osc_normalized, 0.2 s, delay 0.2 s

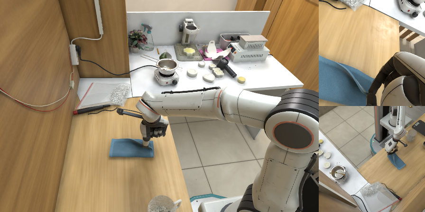R 362 -371 58, 13 31 -94, -35 -88 -34, 0, tips 25 57 156, 27 73 156, 10 63 90, -14 60 80, -31 59 73. Camera 433 153 809, -16 -70 -69, -98 17 5

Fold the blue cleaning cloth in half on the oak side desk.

[0.000, 0.005, -0.002, 0.000, 0.000, 0.000, 1.00, 0.000, 0.000, 0.000, 0.000, 0.000, 0.000, 0.000, 0.000, 0.000, 0.000, 0.000, 0.000, 0.000, 0.000, 0.000]
